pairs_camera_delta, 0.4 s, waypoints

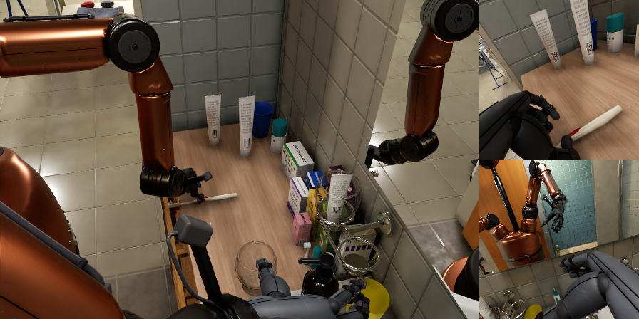R 72 121 465, 24 -17 96, 96 21 -20, 81, tips 13 -10 103, 18 89 104, 3 90 105, -11 90 102. L -98 86 1177, 45 60 66, 23 63 -74, 16, tips 14 -19 90, 14 -60 91, 5 -36 62, -8 -34 55. Camera 860, 1 -76 -65

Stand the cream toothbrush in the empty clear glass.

R: position x=+0 y=+0 z=+0 | L: position x=-4 y=+28 z=+21 rotation rx=+0.0 ry=+1.3 rz=+1.0 grip=+1 thumb thumb_x=+0 thumb_y=+0 thumb_z=+0 index index_x=-1 index_y=+1 index_z=+0 middle middle_x=+0 middle_y=+0 middle_z=-1 ring ring_x=+0 ring_y=+0 ring_z=+0
